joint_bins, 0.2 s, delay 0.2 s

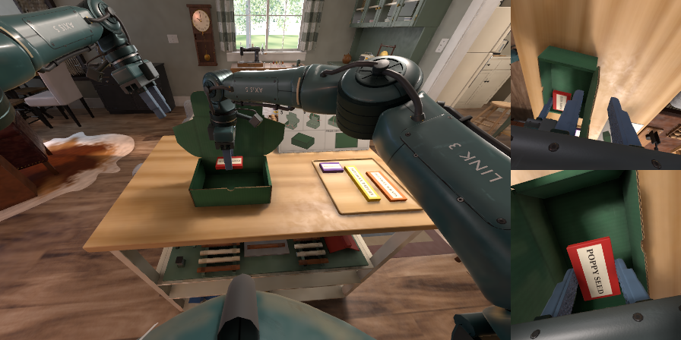R joints 108 -6 -112 52 -61 84 -37, 539 47 975, 0 0 -100, -100 1 0, 50. L joints 115 20 -120 30 -41 97 -80, 617 229 1101, -1 -34 -94, 100 0 -1, 34. Torso joints 345. Base. Camera 114 -5 1283, 77 -5 -64, -6 -100 0

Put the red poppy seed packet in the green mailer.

127 125 128 124 128 129 127 97 128 128 128 127 128 128 128 79 128 128 128 128
